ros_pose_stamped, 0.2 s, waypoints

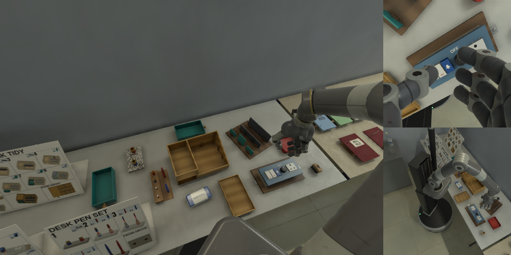R 573 102 207, 2 -9 -100, 38 -92 9, 22, tips 0 -24 176, 30 21 178, 0 21 178, -30 21 178. Base. Head 38 53. Camera -1 202 876, 47 37 -80, 61 -79 0
pose: {position: {x: 0.5733, y: 0.1020, z: 0.2069}, orientation: {x: 0.980, y: 0.196, z: 0.004, w: 0.045}}
gripper: {position: 0.0220}
thumb: {thumb_x: 0.0000, thumb_y: -0.0240, thumb_z: 0.1764}
index: {index_x: 0.0303, index_y: 0.0214, index_z: 0.1783}
middle: {middle_x: 0.0000, middle_y: 0.0214, middle_z: 0.1783}
ring: {ring_x: -0.0303, ring_y: 0.0214, ring_z: 0.1783}
base: {forward: 0.0000, left: 0.0000, turn_left: 0.000}
head: {pan: 0.662, tilt: 0.926}

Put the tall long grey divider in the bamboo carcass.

pose: {position: {x: 0.6146, y: 0.1498, z: 0.2008}, orientation: {x: 0.951, y: 0.305, z: 0.013, w: 0.042}}
gripper: {position: 0.0221}
thumb: {thumb_x: 0.0000, thumb_y: -0.0238, thumb_z: 0.1765}
index: {index_x: 0.0303, index_y: 0.0212, index_z: 0.1784}
middle: {middle_x: 0.0000, middle_y: 0.0212, middle_z: 0.1784}
ring: {ring_x: -0.0303, ring_y: 0.0212, ring_z: 0.1784}
base: {forward: 0.0001, left: 0.0000, turn_left: 0.000}
head: {pan: 0.664, tilt: 0.926}
